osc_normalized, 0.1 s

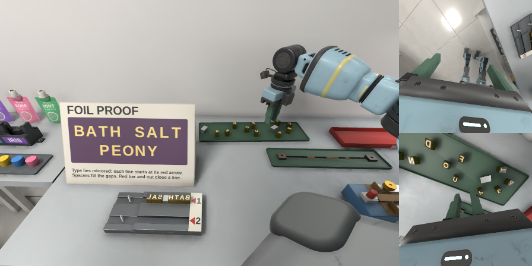R 458 -607 889, 1 2 -100, -8 -100 -2, 23. L 380 209 1106, -1 0 -100, 0 -100 0, 110. Base. Head -40 38. Camera 202 -56 1253, 60 -51 -61, -64 -76 0

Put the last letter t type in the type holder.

[0.014, -0.150, -0.048, 0.003, -0.004, -0.079, 0.59, 0.000, 0.000, 0.000, 0.000, 0.000, 0.000, -1.00, 0.000, 0.000, 0.000, 0.000, 0.000]
